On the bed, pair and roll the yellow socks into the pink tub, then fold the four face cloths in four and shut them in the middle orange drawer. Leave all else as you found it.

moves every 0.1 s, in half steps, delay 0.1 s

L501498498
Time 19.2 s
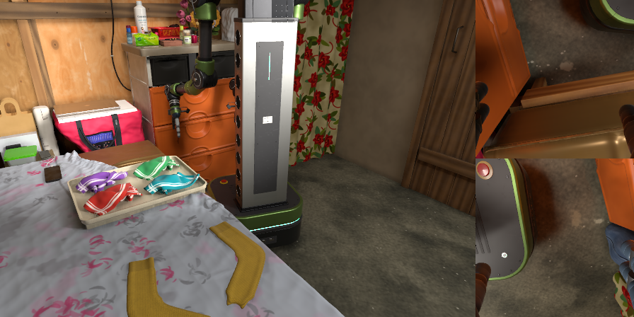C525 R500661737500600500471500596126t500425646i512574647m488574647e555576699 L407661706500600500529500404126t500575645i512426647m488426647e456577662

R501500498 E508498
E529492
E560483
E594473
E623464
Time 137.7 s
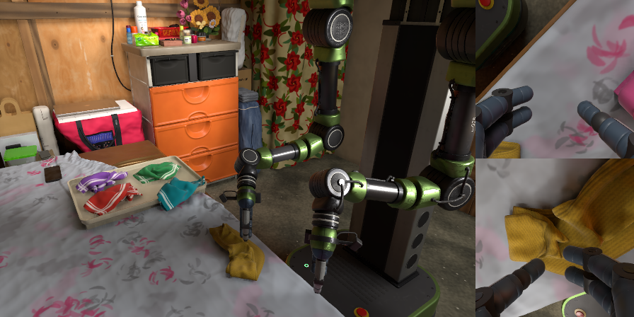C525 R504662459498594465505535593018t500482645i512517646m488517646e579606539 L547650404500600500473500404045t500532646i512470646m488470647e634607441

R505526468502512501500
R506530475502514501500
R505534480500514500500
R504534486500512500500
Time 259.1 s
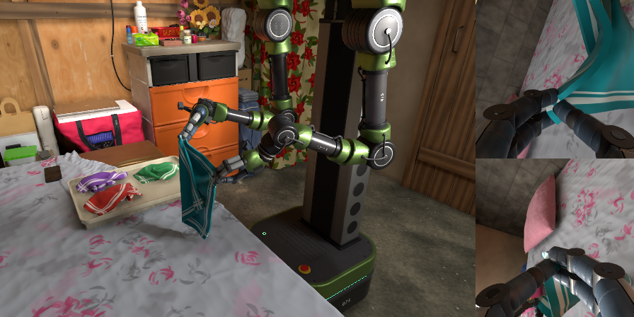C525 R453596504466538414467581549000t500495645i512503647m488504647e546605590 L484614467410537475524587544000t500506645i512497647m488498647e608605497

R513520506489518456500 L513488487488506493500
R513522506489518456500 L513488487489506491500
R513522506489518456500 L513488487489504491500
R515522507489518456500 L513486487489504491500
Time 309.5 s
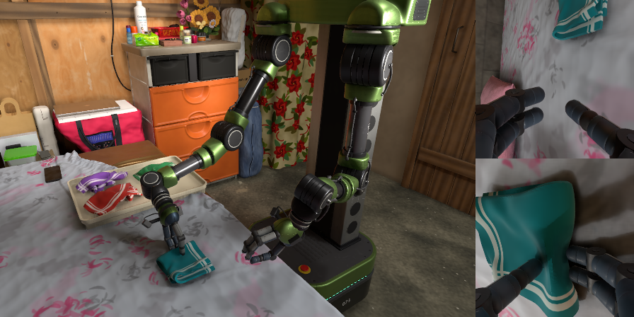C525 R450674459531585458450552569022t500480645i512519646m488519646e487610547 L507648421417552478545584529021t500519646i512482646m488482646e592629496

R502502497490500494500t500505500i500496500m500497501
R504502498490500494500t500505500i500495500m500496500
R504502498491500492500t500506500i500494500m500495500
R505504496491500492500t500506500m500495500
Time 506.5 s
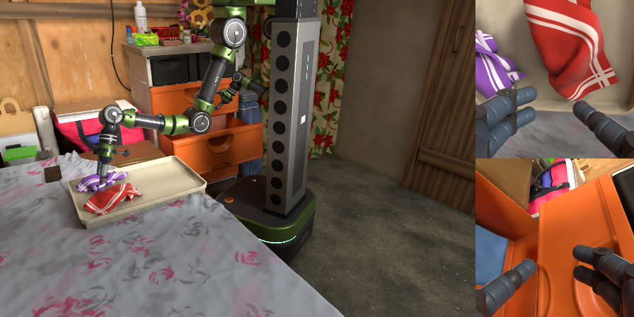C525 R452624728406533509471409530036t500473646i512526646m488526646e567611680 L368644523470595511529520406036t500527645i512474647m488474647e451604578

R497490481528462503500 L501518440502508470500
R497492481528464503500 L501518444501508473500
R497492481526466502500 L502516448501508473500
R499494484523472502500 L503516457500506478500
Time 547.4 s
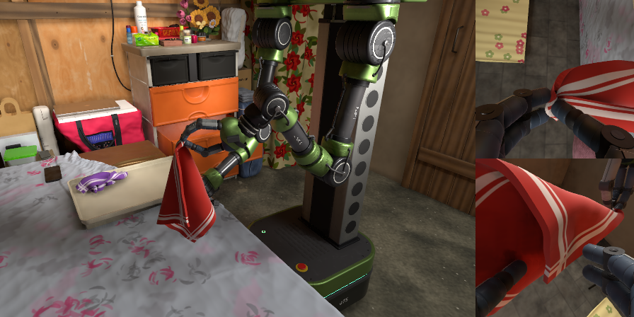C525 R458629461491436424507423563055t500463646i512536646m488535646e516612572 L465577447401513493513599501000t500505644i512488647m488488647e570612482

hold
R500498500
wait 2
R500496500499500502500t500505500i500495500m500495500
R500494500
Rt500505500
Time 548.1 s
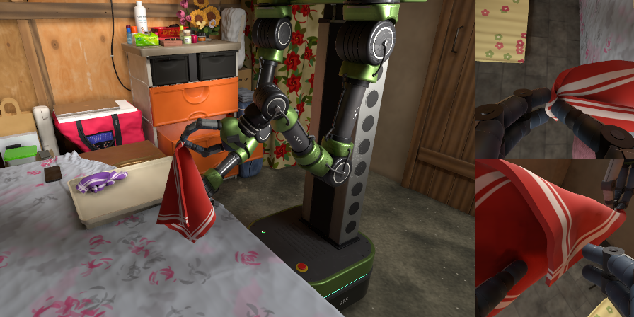C525 R457628460491436424508423564049t500466646i512533646m488533646e516612571 L465577447401513493513599501000t500505644i512488647m488488647e570612482

R500494500t500505500i500496500m500495500
R499494502t500505500i500496500m500495500
R499494502t500505500i500496500m500495500
R501494503t500505500i500496500m500495500
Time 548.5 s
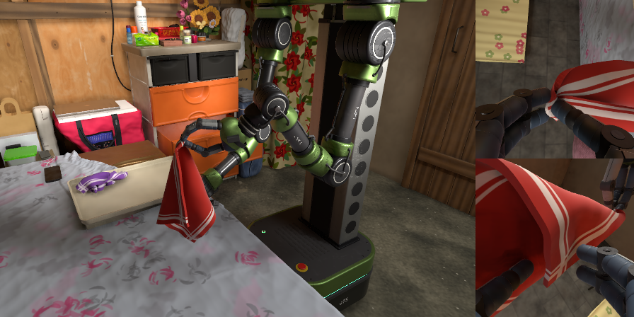C525 R457628460492436424508423564039t500472646i512529646m488527646e516612571 L465577447401513493513599501000t500505644i512488647m488488647e570612482

Rt500505500i500496500m500495500
R502494501t500505500i500496500m500495500
Rt500505500i500496500m500495500
R502494501t500505500i500496500m500495500
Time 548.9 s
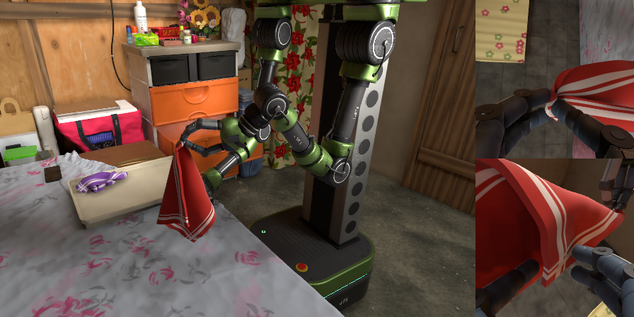C525 R457627460492436424508423564029t500477646i512524646m488522646e516612572 L465577447401513493513599501000t500505644i512488647m488488647e570612482

Rt500505500i500496500m500495500
R502494501t500505500i500496500m500495500
Rt500505500i500496500m500495500
Rt500505500i500496500m500495500
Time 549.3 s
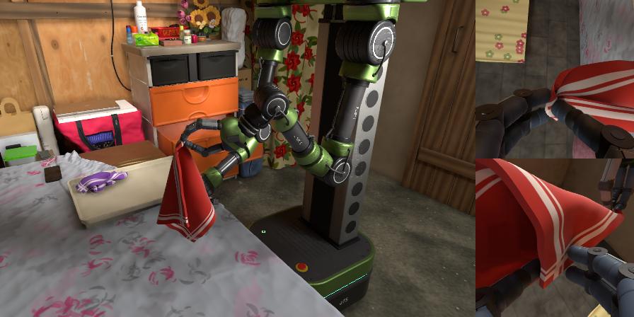C525 R457626460492436424508423564018t500483646i512520646m488516646e516612572 L465577447401513493513599501000t500505644i512488647m488488647e570612482

Rt500505500i500496500m500495500
Rt500505500i500496500m500495500
Rt500505500i500496500m500495500
Rt500505500i500496500m500495500
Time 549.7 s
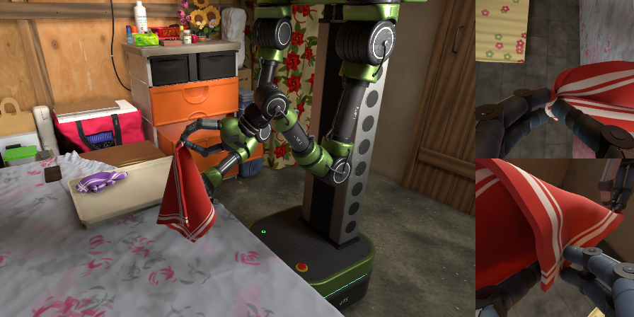C525 R457626460492436424508423564007t500489646i512516646m488511647e516612572 L465577447401513493513599501000t500505644i512488647m488488647e570612482

Rt500505500i500496500m500495500
Rt500505500i500496500m500495500
Rt500506500i500496501m500495500
Rt500506499i500496500m500494499
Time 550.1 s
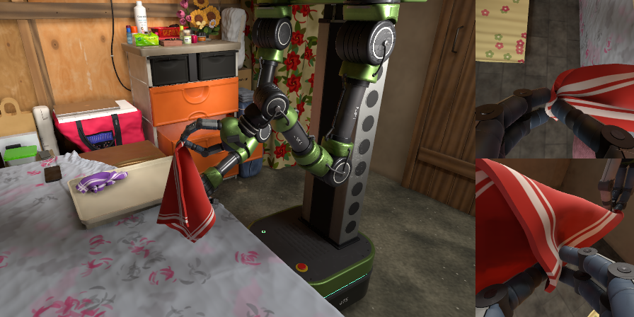C525 R457626460492436424508423564000t500493646i512512647m488508648e516612572 L465577447401513493513599501000t500505644i512488647m488488647e570612482

Rt500506499i500495500m500493499
Rt500502499i500494500m500497499
Rm500497498
Rt500503498i500493499
Ri500492499
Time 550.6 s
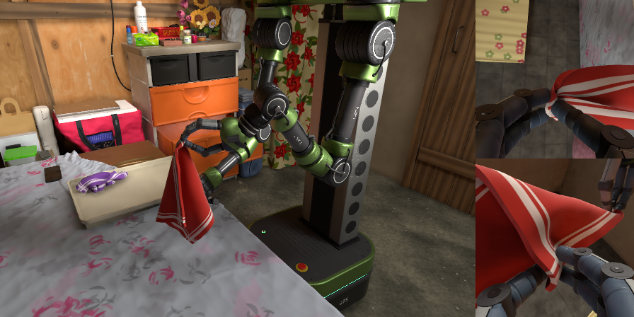C525 R457626460492436424508423564000t500492647i512508648m488508648e516612572 L465577447401513493513599501000t500505644i512488647m488488647e570612482

Rt500505497i500496498m500496498
Rt500514493i500490495m500490495
Rt500524487i500483491m500482492
Rt500531480i500476486m500476487
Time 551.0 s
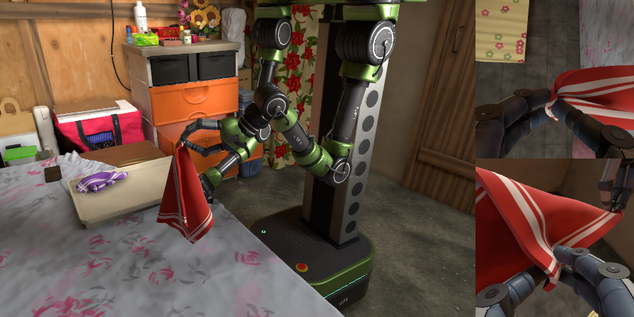C525 R457626460492436424508423564000t500492646i512507647m488507647e516612572 L465577447401513493513599501000t500505644i512488647m488488647e570612482

Ri500477487
Rm500477488
Rt500529482
hold
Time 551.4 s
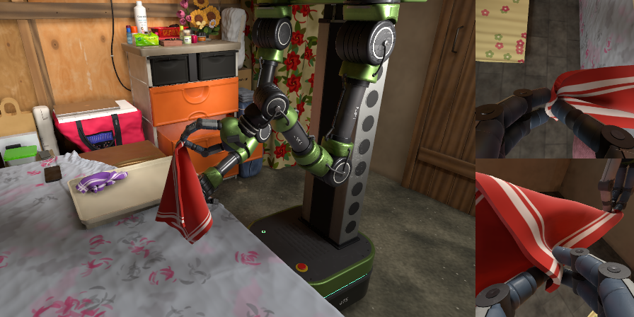C525 R457626460492436424508423564000t500494646i512506647m488506646e516612572 L465577447401513493513599501000t500505644i512488647m488488647e570612482

hold
hold
hold
hold
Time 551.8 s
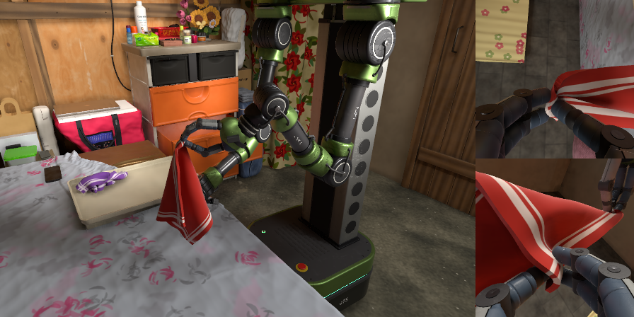C525 R457626460492436424508423564000t500494646i512506647m488506646e516612572 L465577447401513493513599501000t500505644i512488647m488488647e570612482

hold
hold
hold
hold
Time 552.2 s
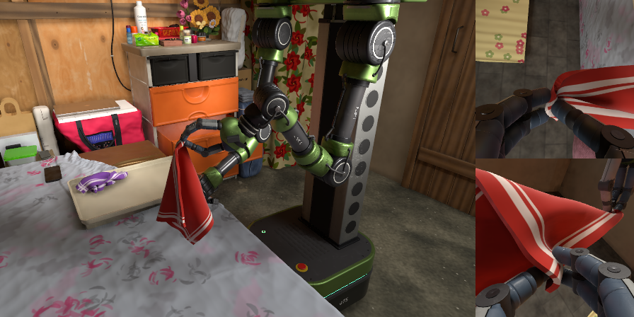C525 R457626460492436424508423564000t500494646i512506647m488506646e516612572 L465577447401513493513599501000t500505644i512488647m488488647e570612482

hold
hold
R501498503 L503500502
R500496512499496497500 L507504504501500498500
R498496524500492496500 L512510507
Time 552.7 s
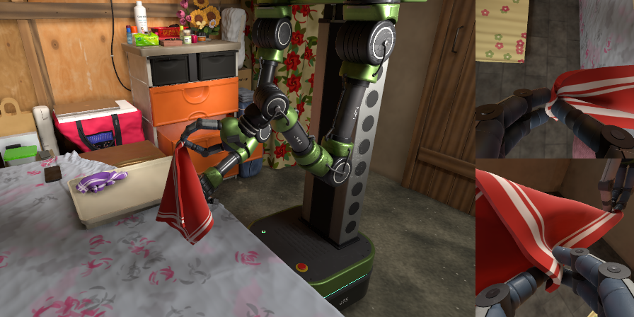C525 R457626461492436424507423564000t500494646i512506647m488506646e516612572 L465577447401514493514599501000t500505644i512488647m488488647e570612483

R496496539503486495500 L519520511502502497500
R495496553506482494500 L525528517503502495500
R496492563509478492500 L530534520506504494500
R497490570513478489500 L535538520506504494500
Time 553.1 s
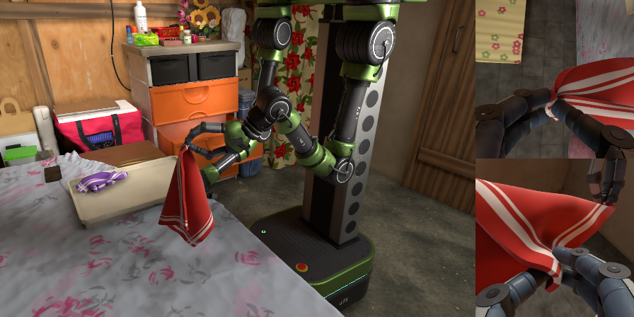C525 R456626468496438421499421562000t500494646i512506647m488506646e518613576 L469581449401516494516599503000t500505645i512488646m488488647e574613485

R498486572518478489500 L536540521507502492500
R499482573520480489500 L536540521507502492500
R502480573526482492500 L535540523507502492500
R503478571530484492500 L535540523507504492500
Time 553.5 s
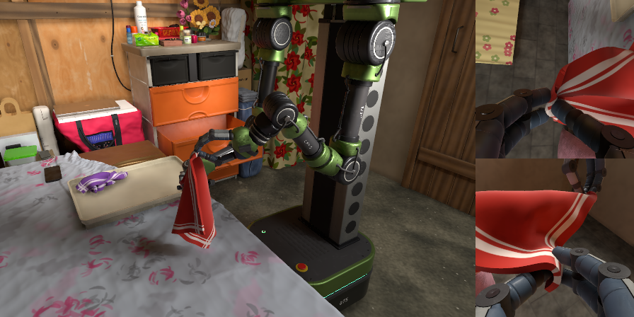C525 R456624479502448415487415552000t500494646i512506647m488506646e522614582 L474588452402520496520598507000t500505645i512488646m488488647e581614489

R504474569533488494500 L536540521508504493500
R505472567535492495500 L535538520508502493500
R508470562537496496500 L533536519508502493500
R508468558537500496500 L531534518507502492500
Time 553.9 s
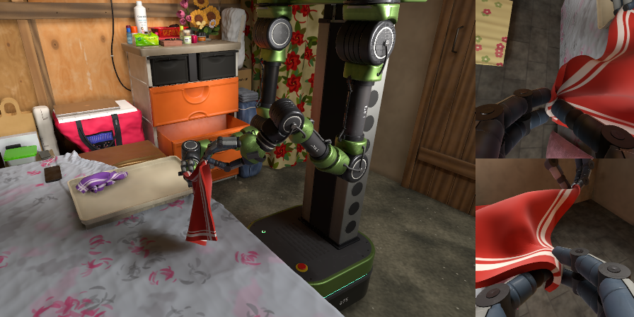C525 R457620490505465406482407533000t500494646i512506646m488506646e528614586 L480594456403524498524597511000t500505645i512489646m488488647e588614493

R510468552538504499500 L530532517506502494500
R511466550538506499500 L530532517506502494500
R511466545537508500500 L528530516506500494500
R513464542537510500500 L528528516506500494500
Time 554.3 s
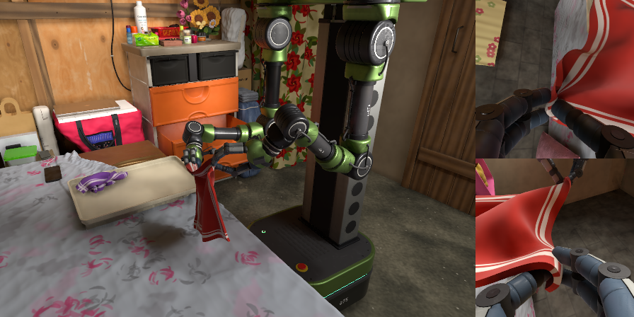C525 R458615498503486401482403513000t500494646i512506646m488506646e533614589 L484600458404527500527595514000t500505645i512489646m488488647e593614497

R515464538537512500500 L526528515508500493500
R516462537534514501500 L526528515507502495500
R516462532531514502500 L524526514507502495500
R516464528530514501500 L523524513506500494500
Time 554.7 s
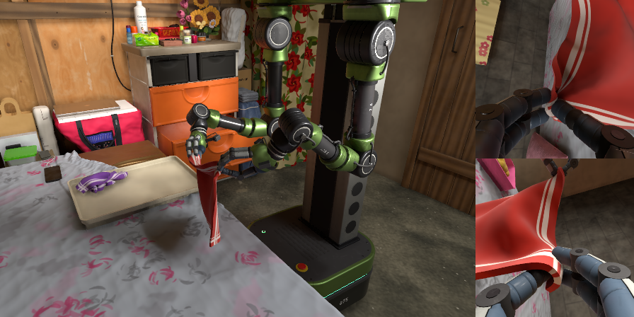C525 R460610504495506400483402495000t500494646i512506646m488506646e536614590 L488604461405530502530594517000t500505645i512489646m488488647e597614500

R516468521527514502500 L519520511505500496500
R513474517520510502500 L515516511505500496500
R508482509512506502500 L510510506
hold
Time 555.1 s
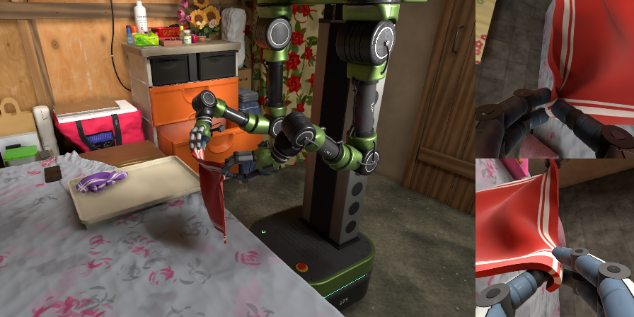C525 R462606507489518402483403484000t500495646i512506646m488506646e537614591 L491607462405532503532593520000t500505645i512489646m488488647e600613502

hold
R502498501
hold
hold
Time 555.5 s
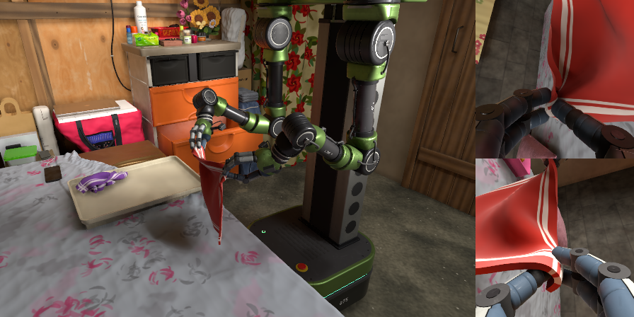C525 R462606508488519403483403483000t500495646i512506646m488506646e537614591 L491608462405532503532593520000t500505645i512489646m488488647e600613502

hold
hold
hold
hold
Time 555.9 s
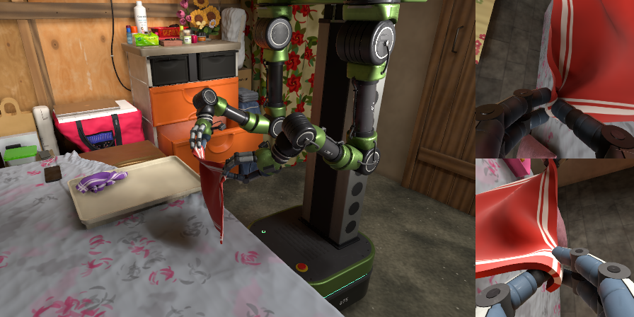C525 R462606508488519403483403483000t500495646i512506646m488506646e537614591 L491608462405532503532593520000t500505645i512489646m488488647e600613502

hold
hold
hold
hold
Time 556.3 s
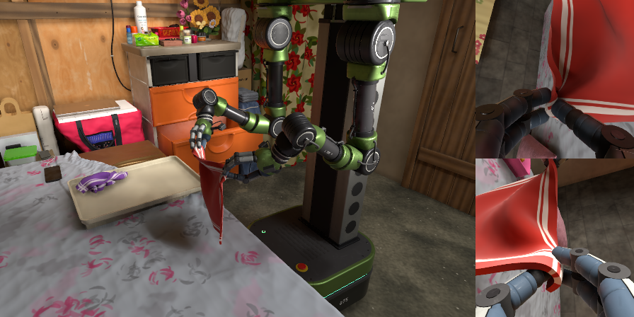C525 R462606508488519403483403483000t500495646i512506646m488506646e537614591 L491608462405532503532593520000t500505645i512489646m488488647e600613502

hold
hold
hold
hold
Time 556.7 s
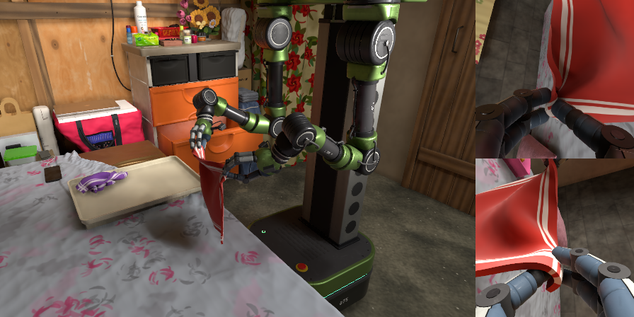C525 R462606508488519403483403483000t500495646i512506646m488506646e537614591 L491608462405532503532593520000t500505645i512489646m488488647e600613502

hold
hold
hold
hold
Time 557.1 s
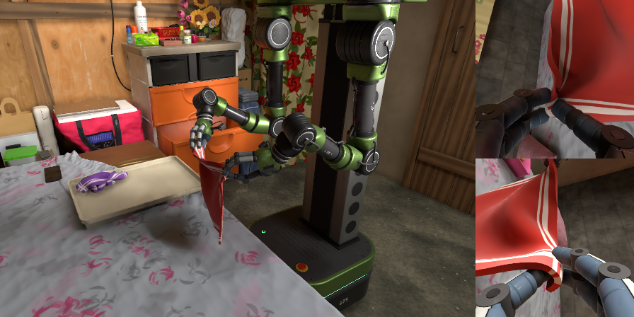C525 R462606508488519403483403483000t500495646i512506646m488506646e537614591 L491608462405532503532593520000t500505645i512489646m488488647e600613502

hold
hold
hold
hold
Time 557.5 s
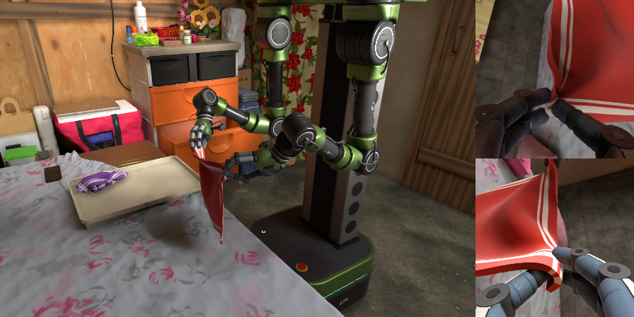C525 R462606508488519403483403483000t500495646i512506646m488506646e537614591 L491608462405532503532593520000t500505645i512489646m488488647e600613502

hold
hold
hold
hold
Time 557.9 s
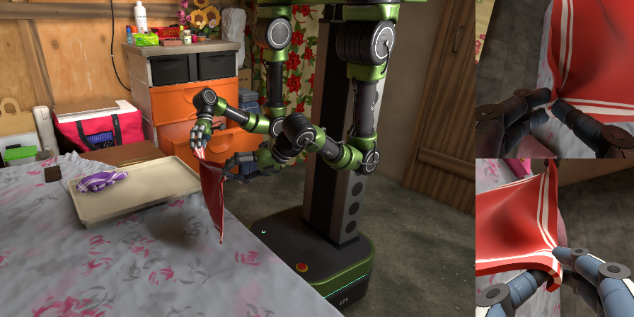C525 R462606508488519403483403483000t500495646i512506646m488506646e537614591 L491608462405532503532593520000t500505645i512489646m488488647e600613502

hold
hold
hold
R502508501501500498500 L502506501
R502516501504500498500 L502516501501500498500
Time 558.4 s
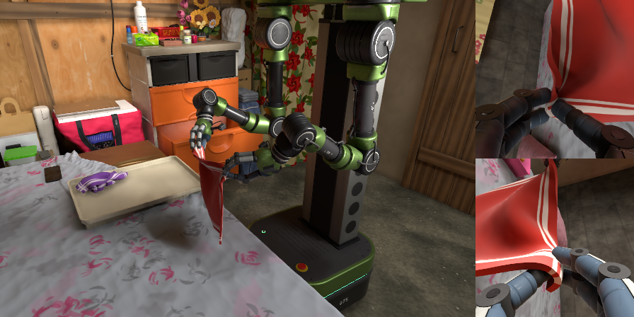C525 R462606508488519403483403483000t500495646i512506646m488506646e537614591 L491608462405532503532593520000t500505645i512489646m488488647e600613502

R500530500506500494500 L500530500503500495500
R498540499509500492500 L496538500504500493500
R495548497510500490500 L492546498505500491500
R490552494511500488500 L490552494506500490500
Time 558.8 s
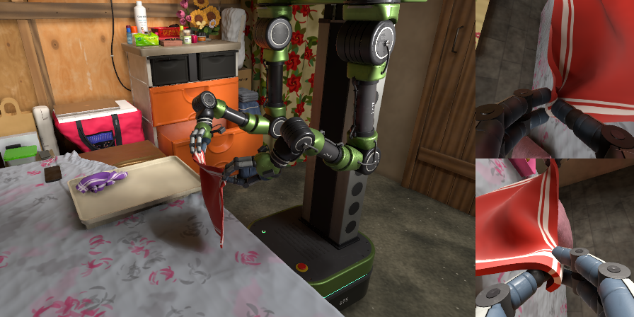C525 R462612507489524403479404479000t500495646i512506646m488506646e537614591 L490614462406535503535591522000t500505645i512489646m488488647e600613502

R484552491514500487500 L484552491509500489500
R479550488515500486500 L479548488509500489500
R471542481514500487500 L471540481507500488500
R463532476513502489500 L463534476506500490500
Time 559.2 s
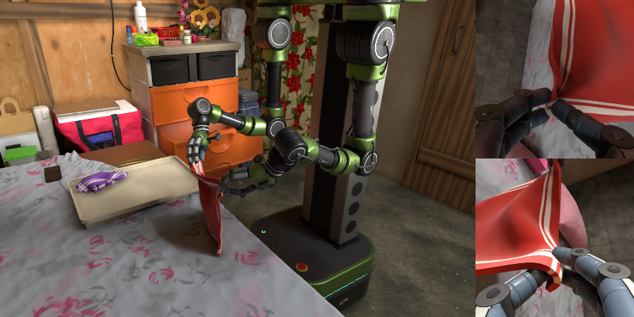C525 R458621505491532406472408472000t500495646i512505646m488506646e532614588 L487622460409541505541588526000t500505645i512489646m488488647e597614500

R458526473510500490500 L458526473506500490500
R454520471510500490500 L454522471505500491500
R454518471509500492500 L454520471505500491500
R454520471509500492500 L454520471505500491500
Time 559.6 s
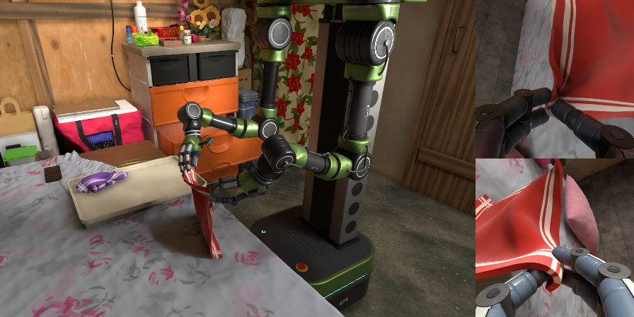C525 R451625501493537408467412467000t500495646i512505646m488505646e523614584 L480626456411545507545585528000t500505644i512489646m488488647e588614494

R454522471509500492500 L454522471505500491500
R453524473508500493500 L454522471505500491500
R453524473508502493500 L456524472504500493500
R455526474508502493500 L456524472504500493500
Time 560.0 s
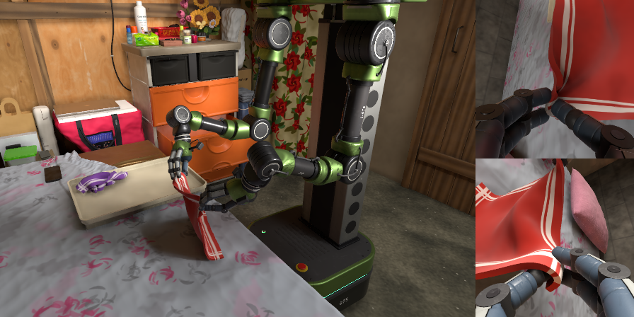C525 R444629496495542409464415462000t500495646i512505646m488505646e514613579 L472630451413549508549582531000t500505644i512489646m488488647e580614488

R456526472507500492500 L456526472504500493500
R458526473507500492500 L456526472505498491500
R456526472508500493500 L456526472505498491500
R456526472508500493500 L456526472504500493500
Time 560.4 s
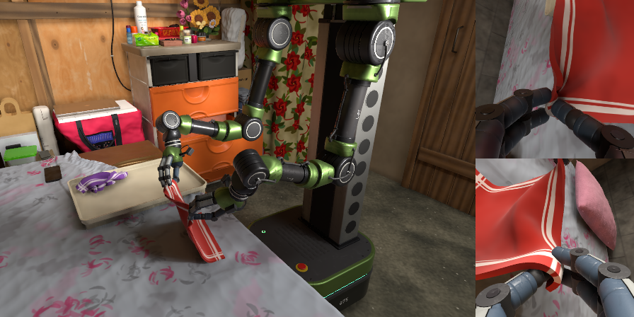C525 R436634491497546411460418459000t500495645i512505646m488505646e506610574 L465635446415552509552579533000t500505644i512489646m488488647e572613483

R456526472507500495500 L456526472504500493500
R456524472506500494500 L456526472
R455524474505502496500 L456524472503500495500
R455524474505502496500 L456524472503500495500
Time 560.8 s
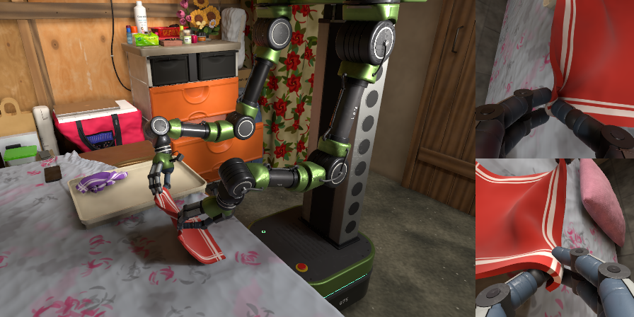C525 R429638487499549413457421456000t500495645i512505646m488505646e497606569 L458640442417555510555576535000t500505644i512489646m488488647e565611478

R455524474505500496500 L456524472
R456524472505500496500 L456524472502500497500
R454524471505500496500 L455524474500500496500
R456524472505500496500 L456522472501500494500
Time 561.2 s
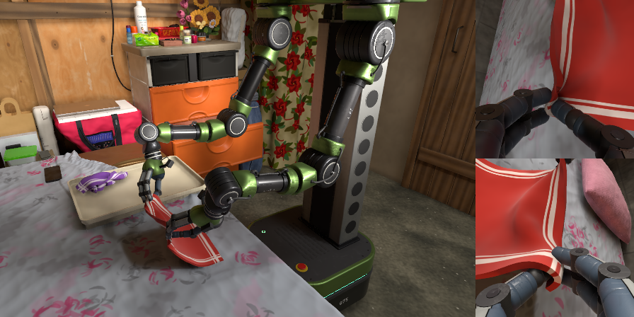C525 R422642482500551414455423454000t500495645i512505646m488505646e489602564 L450644437418557512557574536000t500505644i512489646m488488647e557607473

R457522475 L456520472
R460518477505500499500 L459518474502498497500
R465514480505502499500 L466516478502498497500
R474510485504502498500 L474512485
